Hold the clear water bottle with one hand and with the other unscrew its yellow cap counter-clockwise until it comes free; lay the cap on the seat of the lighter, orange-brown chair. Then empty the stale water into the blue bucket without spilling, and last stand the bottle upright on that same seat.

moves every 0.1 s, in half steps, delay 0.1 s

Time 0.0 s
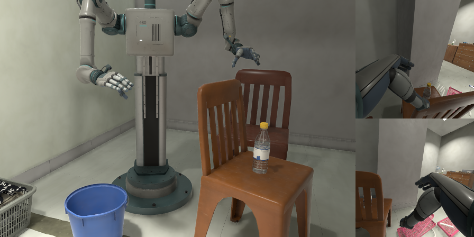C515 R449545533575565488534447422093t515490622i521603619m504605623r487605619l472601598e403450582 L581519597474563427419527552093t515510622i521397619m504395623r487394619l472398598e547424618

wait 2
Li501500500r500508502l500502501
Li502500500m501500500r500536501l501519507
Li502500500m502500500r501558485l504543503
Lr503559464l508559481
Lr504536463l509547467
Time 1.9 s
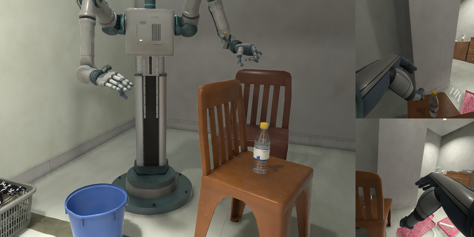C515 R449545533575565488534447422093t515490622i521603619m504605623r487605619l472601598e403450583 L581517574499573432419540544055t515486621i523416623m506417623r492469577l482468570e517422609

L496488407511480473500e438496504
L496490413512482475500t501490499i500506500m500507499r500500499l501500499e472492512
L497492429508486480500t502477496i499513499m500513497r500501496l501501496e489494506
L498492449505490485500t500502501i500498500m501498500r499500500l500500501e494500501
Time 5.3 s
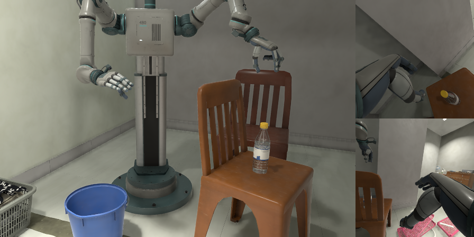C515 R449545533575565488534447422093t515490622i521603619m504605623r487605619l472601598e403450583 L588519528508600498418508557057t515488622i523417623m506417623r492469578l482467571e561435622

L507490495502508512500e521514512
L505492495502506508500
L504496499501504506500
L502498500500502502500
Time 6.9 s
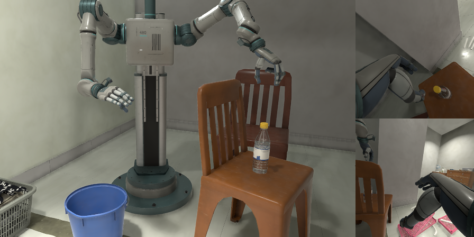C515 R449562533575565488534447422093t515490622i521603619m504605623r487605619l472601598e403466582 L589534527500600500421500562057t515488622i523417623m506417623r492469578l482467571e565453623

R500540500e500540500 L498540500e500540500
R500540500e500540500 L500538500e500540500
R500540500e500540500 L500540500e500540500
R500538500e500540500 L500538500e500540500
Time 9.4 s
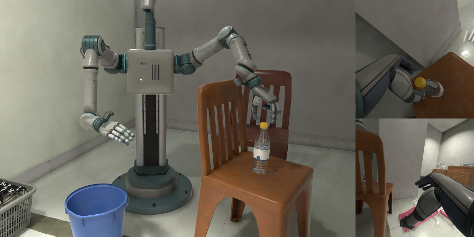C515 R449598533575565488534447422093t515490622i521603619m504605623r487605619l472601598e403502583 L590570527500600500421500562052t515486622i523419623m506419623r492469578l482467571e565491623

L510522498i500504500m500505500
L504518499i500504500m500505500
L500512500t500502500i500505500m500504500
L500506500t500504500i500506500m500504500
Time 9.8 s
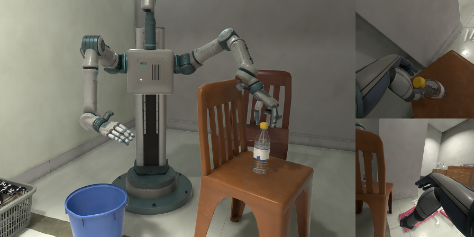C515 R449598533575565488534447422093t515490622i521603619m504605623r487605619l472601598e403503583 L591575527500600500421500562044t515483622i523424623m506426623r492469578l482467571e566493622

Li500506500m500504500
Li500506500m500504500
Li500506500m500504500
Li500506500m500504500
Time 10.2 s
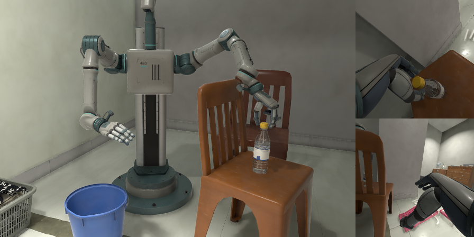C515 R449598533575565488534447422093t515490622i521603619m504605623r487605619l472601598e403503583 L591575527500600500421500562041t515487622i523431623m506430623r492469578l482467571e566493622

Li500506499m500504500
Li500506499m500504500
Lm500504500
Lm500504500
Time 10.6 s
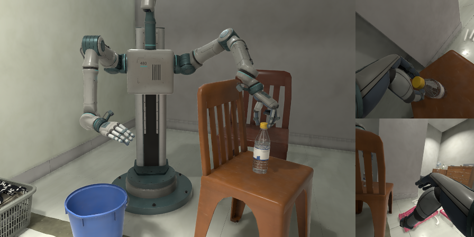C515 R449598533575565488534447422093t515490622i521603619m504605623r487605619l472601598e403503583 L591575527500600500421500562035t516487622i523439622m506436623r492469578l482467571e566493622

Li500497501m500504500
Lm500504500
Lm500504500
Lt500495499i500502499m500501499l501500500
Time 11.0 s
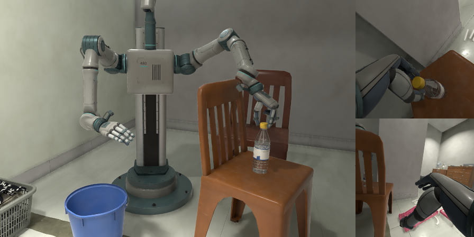C515 R449598533575565488534447422093t515490622i521603619m504605623r487605619l472601598e403503583 L591575527500600500421500562034t516487622i524436623m506440623r492469578l482467571e566493622

Lt500486498i499507499m500504498r500501497l501501497
Lt501477495i499511497m500508495r500501496l502501496
Lt501480495i499510497m500510495r500501496
Lt501481496i499511497m499513495r500501496l502501496
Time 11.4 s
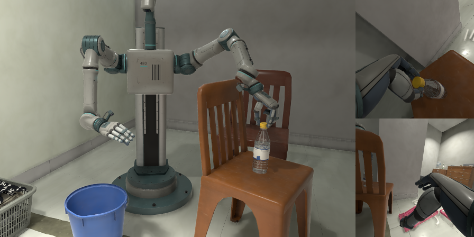C515 R449598533575565488534447422093t515490622i521603619m504605623r487605619l472601598e403503583 L591575527500600500421500562025t516480621i524440622m506441622r492470575l483469567e566493622

Lt501483496i498510497m499512496r500501496l501501496
Lr500501496l501501496
Lt501482496i498508498r500501496l501500496
Rt500503500i500498501m500497500r500497500l500498501 Lr500501496l501500497
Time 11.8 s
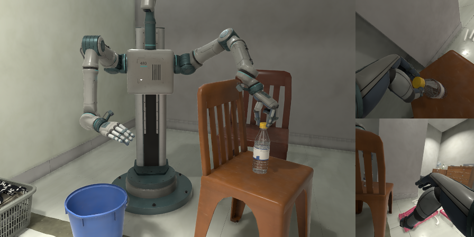C515 R449598533575565488534447422093t515490622i521603619m504605623r487605619l472601598e403503583 L591575527500600500421500562024t515481622i523442622m506442623r492471571l483470562e566493622

Rt500507501i500497501m500498500 L500496500r500501496l501500497
Rt500502500i500498501m500498500 L498488498r500501496
Rt500507501i500496501m500497500 L488476492
Rt500498499i499500500m500499500 L477464484t502478494i499508497m499512494r500500497l500499499
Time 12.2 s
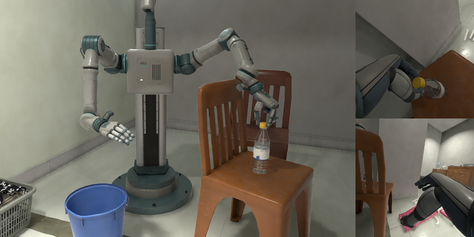C515 R449598533575565488534447422092t515495622i521601620m504603623r488602620l472599599e403503583 L591574526500600500421500562025t515482622i523442622m506442623r492472567l484470558e565492622

Ri500501500 L462458473t502475493i498510497m499513494l500499499
L448462461500502502500t502473492i498511497m499514493
L434468452i498512496r499499498
L422472446500504500500
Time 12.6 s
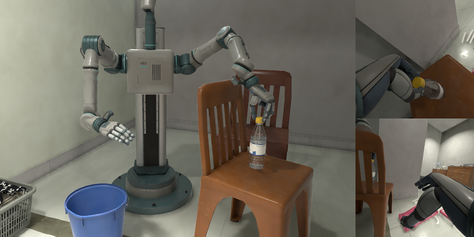C515 R449598533575565488534447422093t515493622i521601620m504602623r488602619l472599599e403503583 L582566520499600500422499562024t515481622i523442622m505443623r492472565l483469557e559490617

L418476442500506500500r499499498
L418478442498510500500
L418480444498512500500
L418480446500516500500
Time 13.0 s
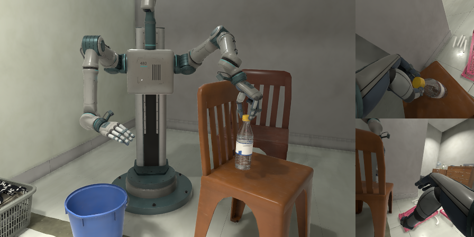C515 R449598533575565488534447422093t515493622i521601620m504602623r488602619l472599599e403503583 L564562507500600500425500567024t516481622i524442622m505443623r492471564l483469557e549491607

L415480447500520502500
L413480447498524502500
L412478456498528502500
L412476464500532500500
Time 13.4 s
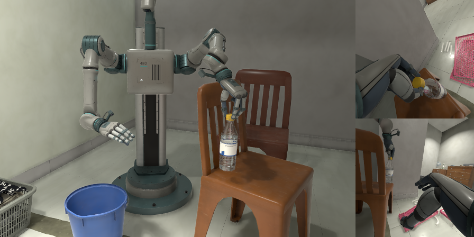C515 R449598533575565488534447422093t515493622i521601620m504602623r488602619l472599599e403503583 L546558496500600500437500577024t516481622i524442622m505443623r492471564l483469557e540495600

L408474477500536500500
L409474491498536502500
L410474507498538502500e493478507
L417476522500538502500e501472514
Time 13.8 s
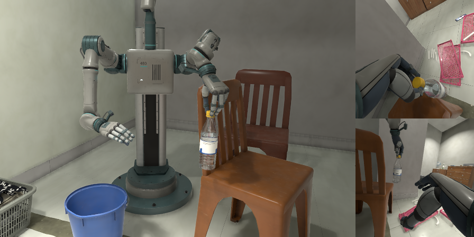C515 R449598533575565488534447422093t515493622i521601620m504602623r488602619l472599599e403503583 L526553492500600500459500591024t516481622i524442622m505443623r492471564l483469557e536493599

L421478533500538502500
L427480543500536502500
R503494506502500500500 L431482556500536502500
R507488513506500497500 L437482567500536500500
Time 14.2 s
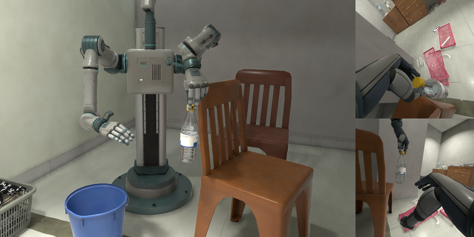C515 R449598533575565488533447422093t515493622i521601620m504602623r488602619l472599599e403502583 L509549500500600500486500599024t516481622i524442622m505443623r492471564l483469557e540487604

R513478524511502492500 L444482578500536502500
R519468533516502489500 L451484585500536502500
R526460540522504486500 L463486593500532502500
R531456545527504483500 L474488597502528502500
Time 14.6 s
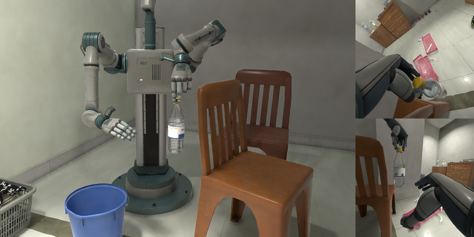C515 R452592539579561493529453417093t515493622i521601620m504602623r488602619l472599599e404496585 L497546517500600499514501599024t516481622i524442622m505443623r492471564l483469557e549482614

R537456546529504482500 L482490599502526502500
R540460541529504482500 L490490598502520502500e544490559
R547464534531502480500 L497492592502514500500
R552468529531502480500 L501494581502510500500
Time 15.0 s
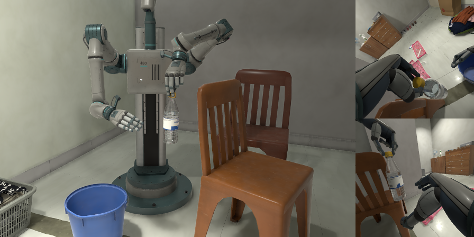C515 R461583548586550502520469407093t515493622i521601620m504602623r488602619l472599599e406488589 L493544538499600499531501595024t516481622i524442622m505443623r492471564l483469557e559480627

R559476521529504480500 L504496564
R566482514529504480500 L507496548
R575490510531504480500 L507496535502500500500
R579498509527504483500 L505496524
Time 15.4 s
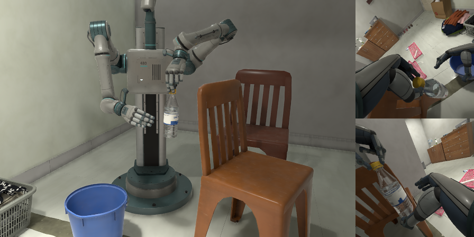C515 R474578553593535510515488402093t515493622i521601620m504602623r488602619l472599599e412487590 L494544551499600499534501594024t516481622i524442622m505443623r492471564l483469557e564481635

R583502511520504488500 L502498512m500515492
R581502509511502494500 L501498504
R575502508506502497500
R562500504
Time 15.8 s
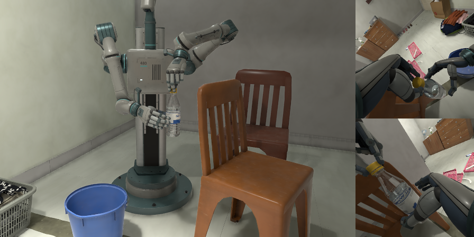C515 R492578555596526512512500401093t515493622i521601620m504602623r488602619l472599599e420490589 L494544553500600499534501594023t516480622i524442622m503443622r492471564l483469557e565481636

R543500502
R524500499
R513500502
hold
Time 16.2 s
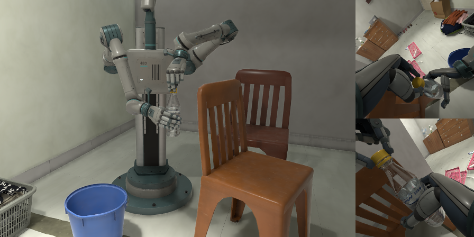C515 R501578555596526511512501401093t515493622i521601620m504602623r488602619l472599599e424491589 L494544553500600500534501594023t516480622i524442622m503443622r492471564l483469557e565481636

hold
hold
Lt501474492i497512496m502515492
Rt500506500i500496501m500495500r500495500l500499501
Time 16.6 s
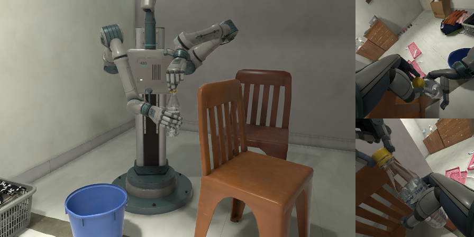C515 R501578555596526511512500401093t515493622i521601620m504602623r488602619l472599599e424491589 L494544553500600500534501594023t516480622i524442622m503443622r492471564l483469557e565481636

hold
Rt500506500m500495500r500496500 Lt500474491m504516491
Rt500505500m500495500r500496500l500497501
Rt500505500m500495500r500496500l500497502 Lm502515491
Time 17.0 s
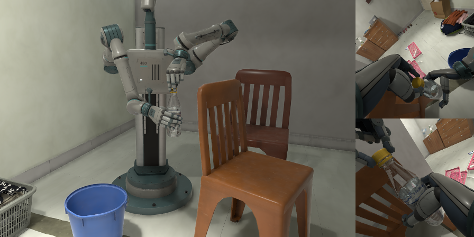C515 R501578555596526511512500401082t515500622i521597621m504596623r488597620l472598600e424491589 L494544553500600500534501594023t515481622i523442622m505444622r492471564l483469557e565481636

Rt500505500i500495501m500495500r500496500l500498501 Li498510497m499512494
Rt500504500i500484502m500495500r500496500l501500500 Lm497511495
Rt500498500m500495500r500496500l500497501
Ri500490501m500495500r500496500 Li499509497m497513493
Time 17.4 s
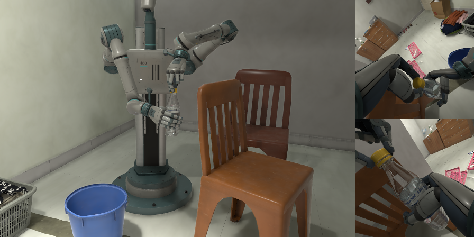C515 R501578555596526511512500401068t515505622i521586623m504590623r488592620l472596601e424491589 L494544553500600500534501594024t513481621i522443622m508442623r492471564l483469557e565481636

Ri500493500m500495500r500496500l500498501
Ri500495500m500495500r500496500l500501500 Lt504473492m498515493
Ri500495500m500495500r500496500l500501500
Ri500495500m500495500r500496500l500497501
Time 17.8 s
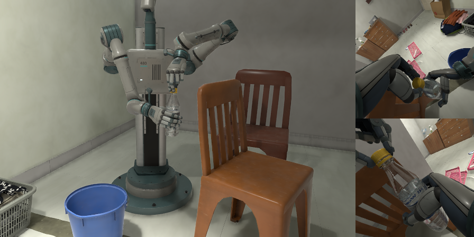C515 R501578555596526511512500401063t515502622i521577623m504584623r488587620l472594602e424491589 L494544553500600500534501594024t513481621i523443622m506442623r492471564l483469557e565481636

Ri500495500m500495500r500495500
Ri500495500m500495500r500495500 Lt505473492m498515492
Ri500495500m500495500r500495500
Ri500495500m500495500r500495500l500501500
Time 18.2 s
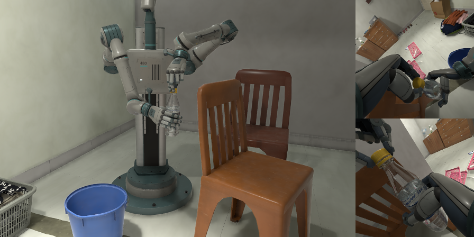C515 R501578555596526511512500401057t515502622i521571623m504577623r488581620l472591603e424491589 L494544553500600500534501594023t514481622i523443622m504443623r492471564l483469557e565481636

Ri500501500m500495500r500495500 Lm502515492
Rm500495500r500495500l500499500
Ri500501500m500495500r500495500l500497501 Lm500514493
Rm500495500r500494500l500498501 Lm496512494
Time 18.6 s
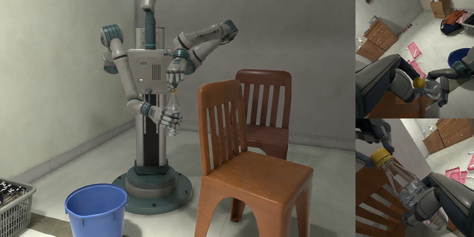C515 R501578555596526511512500401055t515501622i521572623m504571623r488575620l472590604e424491589 L494544553500600500534500594024t516482622i523443622m510443622r492471564l483469557e565481636

Rm500495500r500494500l500501500
Rm500495500r500494500l500499500 Lt502471491m497513493
Rm500495500r500494500l501497501
Rm500495500r500499500l500498501
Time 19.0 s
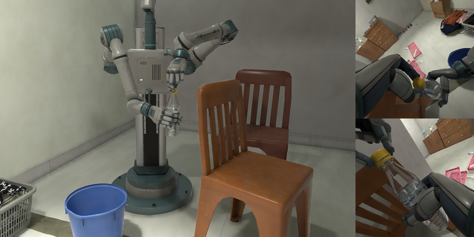C515 R501578555596526511512500401051t515501622i521572623m504564623r488568620l472589604e424491589 L494544553500600500534500594024t515482622i523443622m506443623r492471564l483469557e565481636

Rm500495500 Lt503472491m499514492
Rt500502501i500497500m500499500r500498499l500493502
Rt500508501i500494499m500499499l501481503
Rt500513500i500492499m500497498l501476502 Lm502515492
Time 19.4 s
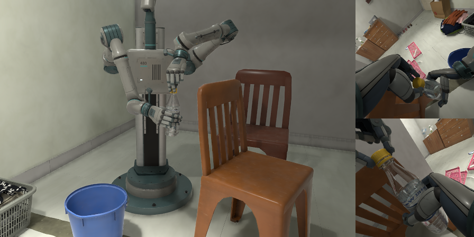C515 R501578555596526511512500401049t515502622i521570623m504562624r488567620l472583606e424491589 L494544553500600500534500594023t515481622i523443622m502444622r492471564l483469557e565481636

Rt500512500m500496498
Rt500508500i499493499m500495498r500496499l501500500
R500500498500500500500t499506499i499492498m500495498l501499500 Li499510497m504516491
Rl501499500
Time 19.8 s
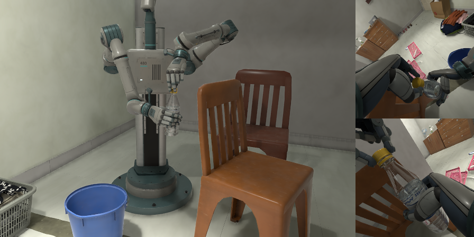C515 R501578555596526511512500401041t516509623i521569623m504561623r487566619l472572608e424491589 L494544553500600500534500594022t515480621i523443622m501444622r492471564l483469557e565481636

Ri500494499l500499500 Lt502473492i498511497
Lm500514493
hold
L500496500500488500500
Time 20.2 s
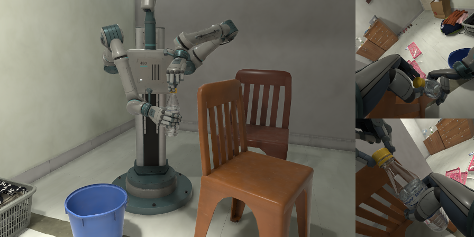C515 R501578555596526511512499401038t515511623i521567623m504561623r487566619l472572608e424491589 L494544553500600500534501594024t517481622i523442622m506443622r492471564l483469557e565481636

L502496500500474500500
L504496501500454498500e475476495
L504496501500434498500
L506496501500412498500e441460479
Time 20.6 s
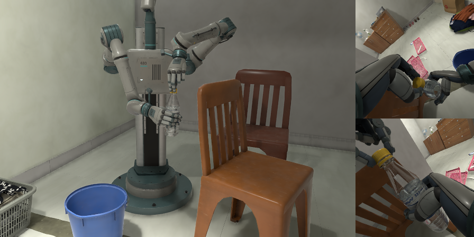C515 R501578555596526511512499401038t515511623i521568623m504561623r487566619l472572608e424491589 L495544553500600500509500600024t514481622i523443622m507442623r492471564l483469557e559476635

L507494503500398498500
L507494503500392498500
L505494505499390496500
L503494507499390496500
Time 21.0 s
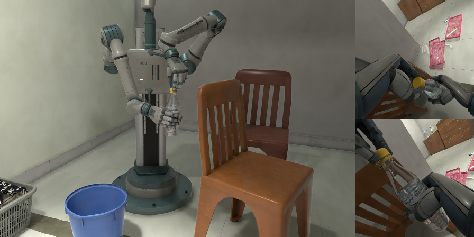C515 R501578555596526511512499401038t515511623i521567623m504561623r487566619l472573608e424491589 L496544554499600500439499579024t514481622i523443622m507443623r492471564l483469557e540467628

L502494510499390496500
L500494510500392498500
L498494511500392498500
L498494511502390498500
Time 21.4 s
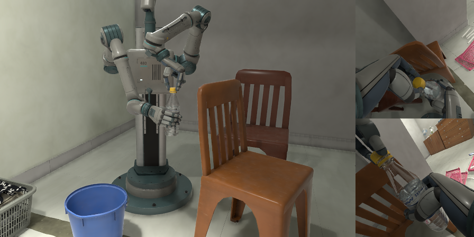C515 R501578555596526511512499401038t515511623i521567623m504561623r487566619l472573608e424491589 L497544555499600499400499508024t515481622i523443622m507443623r492471564l483469557e522467619

L496496509502394498500
L494496509500394498500e467526466
L492494510500394498500t503472491i498509497e482524469
L491494508500394500500e505526471
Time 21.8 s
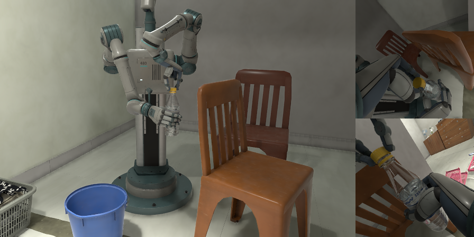C515 R501578555596526511512499401038t515511623i521567623m504561623r487566619l473573608e424491589 L497544557500600499426499433024t516481622i523443622m507443623r492471564l483469557e515473611

L493494505500392500500e526524475
Ri500496499m500497498l499498500 L493494503502392500500
L492494502502394498500
L494494501500394498500
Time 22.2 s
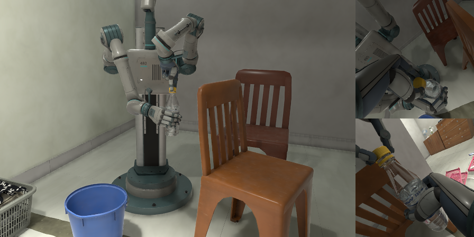C515 R501578555596526511512499401038t515511623i521567622m504561622r487566619l472573608e424491589 L495544558500600500498500400024t517482622i522443622m507444622r492471564l483469557e522477607

L494494501500394498500
Rm500496499l500497500 L494494499500392498500t500472491i499509497m499513493e566482538
L495494497500392498500e589492548
L495496497498392498500e609504557
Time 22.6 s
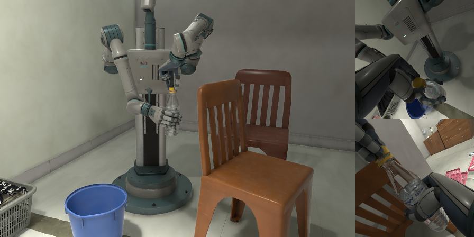C515 R501578555596526511512499401038t515511623i521567622m504562622r487567619l472573608e424491589 L493544557501600501571500429024t516482622i522443622m508444622r492471564l483469557e537475614

L497496496498394498500e610514563
L495494497498412498500i499507498e584514555
L495496497498436498500e557512544
L498496498498458498500
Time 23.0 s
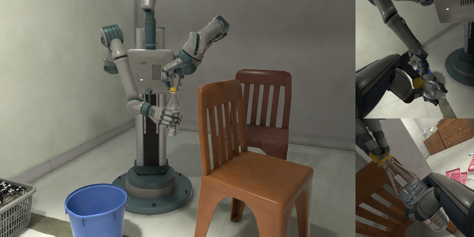C515 R501578555596526511512499401038t515511623i521567622m504562622r487567619l472572608e424491589 L493543556499600501600501493024t514482622i523443622m509442623r492471564l483469557e555478624

L500496500498476498500t505472491m496515492e520504519
R500496500 L498494502498490498500
L498494500e511508504
L500494500
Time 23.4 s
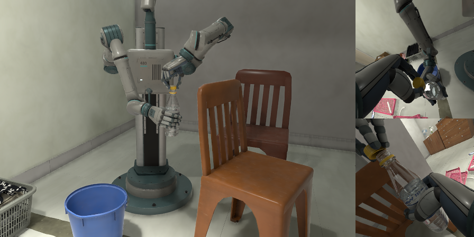C515 R501578555596526511512500401038t516511623i521568622m504562622r487566619l472572608e424491589 L493541555499600501600501509024t516481622i523442622m506443622r492471564l483469557e558479627

hold
hold
hold
L500490500t501475493m500513493
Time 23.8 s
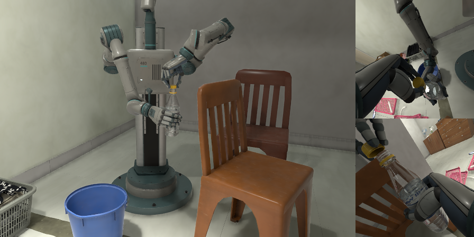C515 R501578555596526511512500401038t516511623i521568622m504562622r487566619l472572608e424491589 L493541555499600501600501509023t517481621i523442622m506443622r492471564l483469557e558480627

L504476499498500500500t500478494i499506498m500512494e509504504
L518456497496500501500t499481495i499505499m499511495e522514508
R498500500 L537442491494500499500t499482496i499504499m498509496e527520511
R494502499 L560438482488500500500t500484496
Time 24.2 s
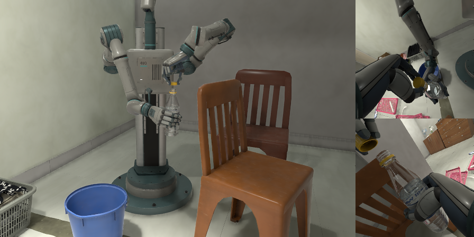C515 R501578555596526511512500401038t516511623i521568622m504562622r487566619l472572608e424491589 L495534555499600498600501509024t516481622i523442622m506443623r492471564l483469557e562482629

R485504497t498503499m500497499r501497499 L577442477484500501500i500503499
R471510495500502500500 L589448475479500498500t501486497
R456516496500504500500 L593458476477500496500
R438520494500508500500 L597468475477498494500t500487497i499504499
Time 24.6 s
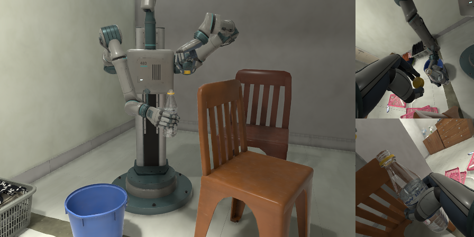C515 R496580554596526510511500401038t515512622i521568622m504562623r488566619l472572608e421492588 L513522549500599485600502509025t516481621i524441622m506443623r492471564l483469557e567485635

R423524490500514502500e474510491 L599476475478494494500
R410530489498518502500e469514490 L599486475480490494500
R402532488498518500500e461522487 L603498476484488493500m500509496
R396534487500518500500 L604512480488484492500i499503499
